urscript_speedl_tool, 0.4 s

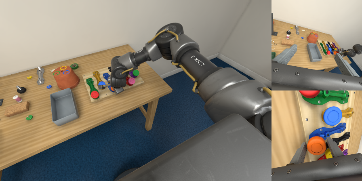R -144 576 520, -27 82 50, -49 -57 66, 58. L -530 274 69, 3 31 95, 97 -25 5, 110. Base. Camera 624, 0 76 65, 100 0 0

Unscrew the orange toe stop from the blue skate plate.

speedl(in_tool([0.000, 0.000, 0.000, 0.00, -0.01, 2.09]), a=5) # right
rq_move(121) # right
speedl(in_tool([0.000, 0.000, 0.000, 0.00, 0.00, 0.00]), a=5) # left
rq_move(0) # left
set_base([0.000, 0.000, 0.000])
